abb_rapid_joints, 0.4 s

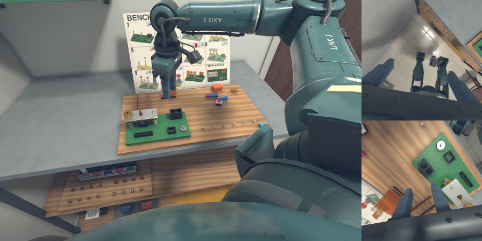R joints 111 61 -108 103 -80 88 10, 453 -311 125, 0 0 -100, -50 87 0, 38. L joints 147 40 -114 101 134 -98 55, 376 179 340, 0 0 -100, 0 -100 0, 110. Torso joints 332. Base. Head -40 46. Camera 91 -52 441, 53 -45 -72, -65 -76 0
T_ROB_R: MoveAbsJ [110.9,60.5,-108.5,102.5,-80.2,87.6,10.2], vmax, fine, tool0;
T_ROB_R: g_MoveTo 37.9;
T_ROB_L: MoveAbsJ [146.6,39.7,-113.8,100.7,133.5,-98.0,54.9], vmax, fine, tool0;
T_ROB_L: g_MoveTo 110.0;
Set_torso [331.8];
Set_base [0.0,0.0,0.0];
Set_head [-40.2,45.8];

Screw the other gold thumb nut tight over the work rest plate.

T_ROB_R: MoveAbsJ [110.4,70.2,-107.7,101.1,-83.1,90.2,-18.2], vmax, fine, tool0;
T_ROB_L: MoveAbsJ [146.6,39.6,-113.8,100.7,133.5,-98.0,55.0], vmax, fine, tool0;
